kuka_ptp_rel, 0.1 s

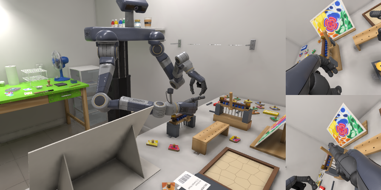R joints 42 34 -83 77 132 -31 0, 507 64 174, -20 98 7, 97 21 -16, 0, tips 65 95 80, 23 44 58, 5 44 58, -12 40 46, -28 40 53. L joints 46 35 -66 123 9 -107 45, 442 193 177, 0 0 -100, -96 -29 0, 31, tips 15 -24 124, 24 -70 126, 6 -70 125, -10 -40 66, -22 -39 59. Torso joints 613. Base. Camera 1007 -827 509, -69 66 -29, 70 72 -1

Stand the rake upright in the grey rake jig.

R: PTP_REL {A1 -0.55, A2 0.80, A3 -0.33, A4 -0.86, A5 1.12, A6 0.20, A7 0.82}
L: PTP_REL {A1 0.05, A2 -0.05, A3 -0.05, A4 0.02, A5 -0.04, A6 0.03, A7 -0.01}
L: GRIP(30.5)
